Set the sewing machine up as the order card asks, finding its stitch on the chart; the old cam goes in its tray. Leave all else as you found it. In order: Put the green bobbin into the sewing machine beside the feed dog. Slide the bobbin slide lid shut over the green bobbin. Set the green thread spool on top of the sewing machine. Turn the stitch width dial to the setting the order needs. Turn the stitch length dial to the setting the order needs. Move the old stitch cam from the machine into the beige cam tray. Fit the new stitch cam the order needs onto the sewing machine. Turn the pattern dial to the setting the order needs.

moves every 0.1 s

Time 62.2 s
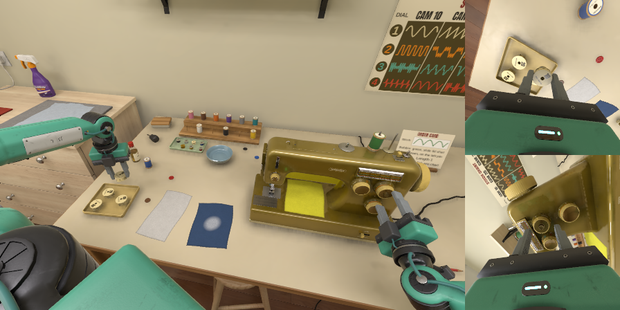C539 R604614343520500598475597505050e646563233 L399644394500600500598500522038e363562312 E536539

L499524495
L499530495
L499529496
L500524497
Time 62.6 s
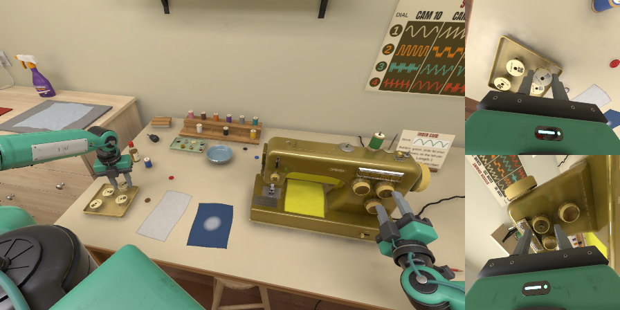C539 R604614343520500598475597505050e646563233 L399657392500600499598500522038e365562315 E536539

L500514498
L500506498
L500501499
L500499499500500500510
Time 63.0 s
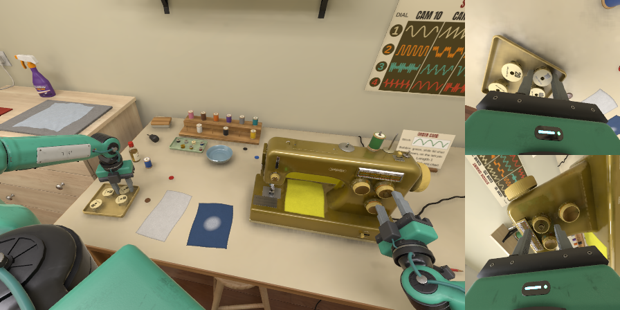C539 R604614343520500598475597505050e646563233 L399662392501600500598500522038e366562317 E536539

L500499499500500500508
hold
hold
hold
hold
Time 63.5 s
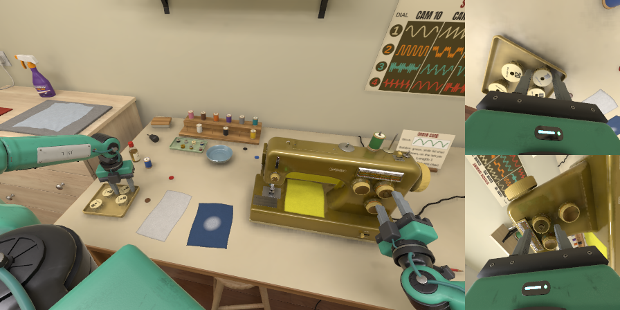C539 R604614343520500598475597505050e646563233 L399662392501600499598500522046e366562317 E536539

L501495499
L500491499
L497486499
L493482498
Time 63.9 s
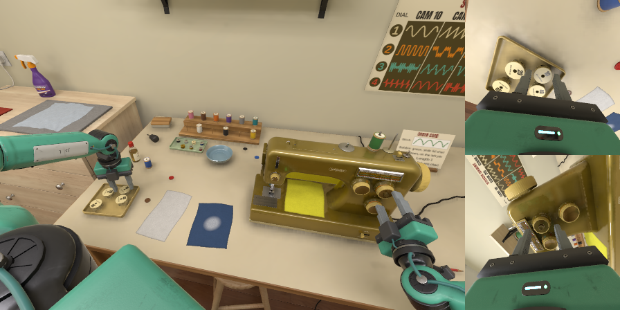C539 R604614343520500598475597505050e646563233 L398658392500600499598500522046e365561316 E536539

L485484496
L478489495
L474493494
L476496494501500501500
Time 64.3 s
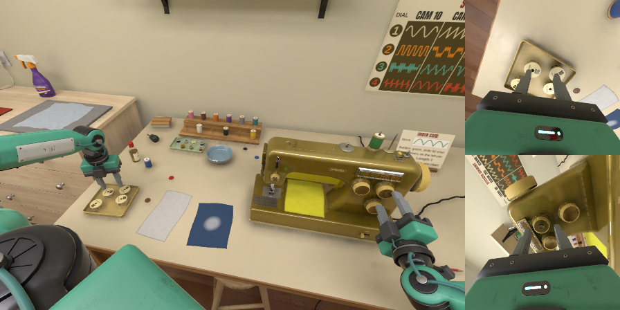C539 R604614343520500598475597505050e646563233 L388654391500600500598500522046e362561310 E536539

L482498494
L489499495
hold
hold
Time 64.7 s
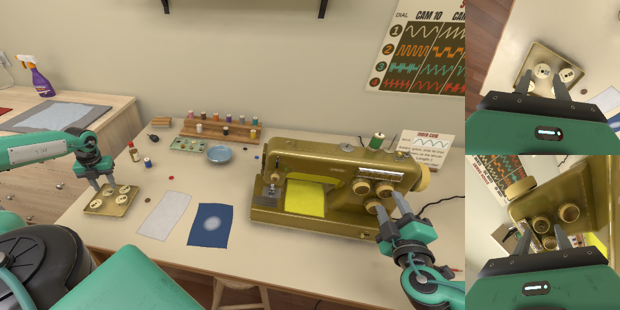C539 R604614343520500598475597505050e646563233 L384654389500600500598500522046e361560307 E536539

L500499499
hold
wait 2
L500504499
L501509499
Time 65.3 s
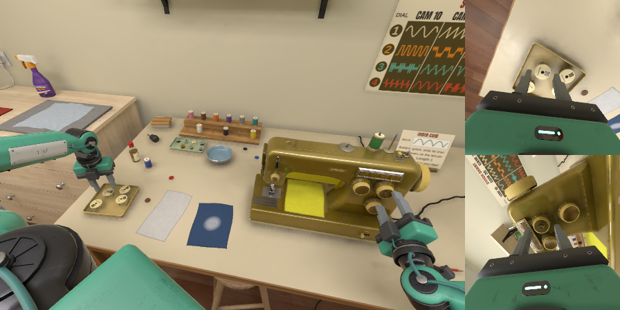C539 R604614343520500598475597505050e646563234 L384655389500600500598500522046e361560308 E536539

L501514498
L500515499
L500512499
L500506499
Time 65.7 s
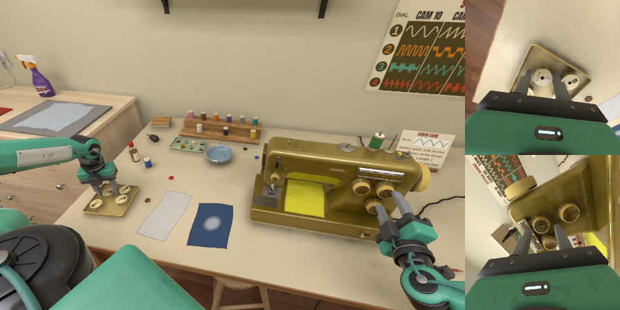C539 R604614343520500598475597505050e646563233 L384662389500600500598500522046e362560310 E536539

L500502498
hold
hold
L500498499500500500474
hold
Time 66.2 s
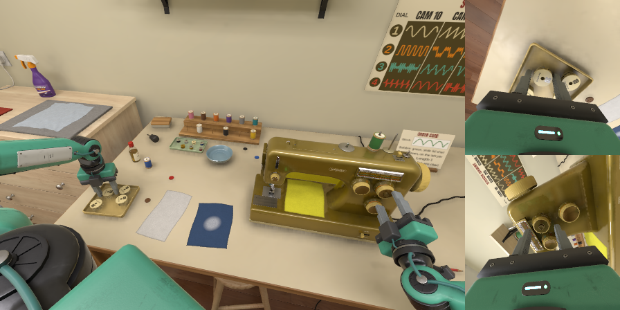C539 R604614343520500598475597505050e646563233 L384662389500600500598500522042e363560311 E536539

hold
L501499499
hold
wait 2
L500493499
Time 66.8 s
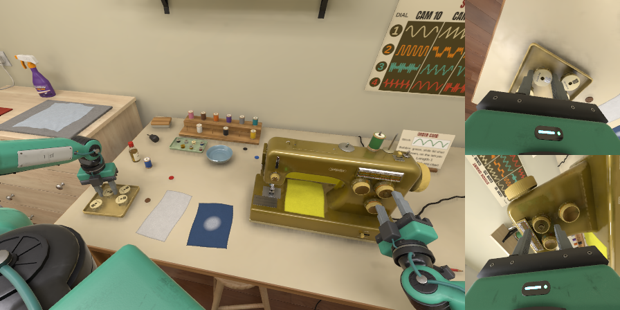C539 R604614343520500598475597505050e646563233 L384662389500600500598500522037e363560311 E536539

L501486499
L506475498500501500500
L513465497500502500500e495501490
L527461496500504500500e496503493
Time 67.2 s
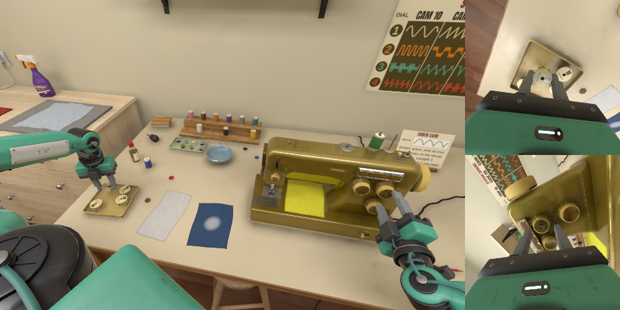C539 R604614343520500598475597505050e646563233 L387652389500600500598500520037e361560307 E536539

L540461496500506499500
L549461496500508499500
L551462495500508500500
L553463495499508500500
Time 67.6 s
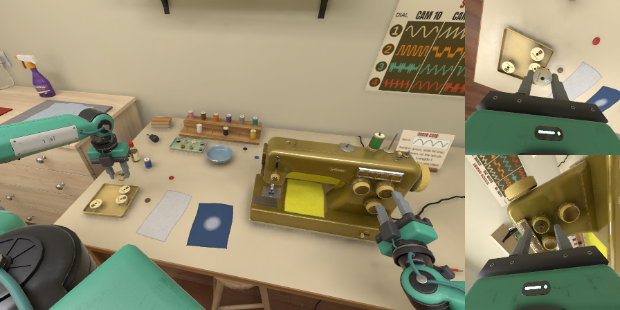C539 R604614343520500598475597505050e646563233 L407636387500600501600500510037e361560308 E536539

L553464494499508500500
L554464494500508500500
L554465494500508499500
L554466495500509499500
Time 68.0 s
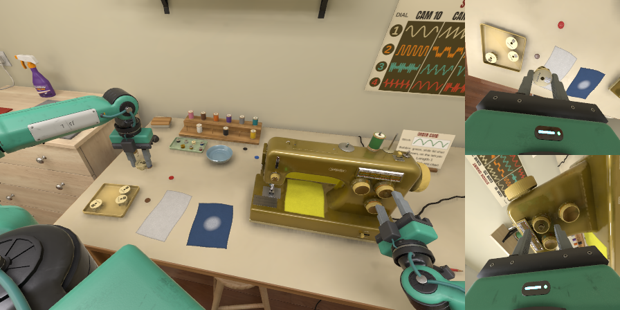C539 R604614343520500598475597505050e646563234 L430620385500600500600500498037e366560317 E536539

L555467495500509500500
L556468494500508500500
L557469494500508500500
L557471494500509500500
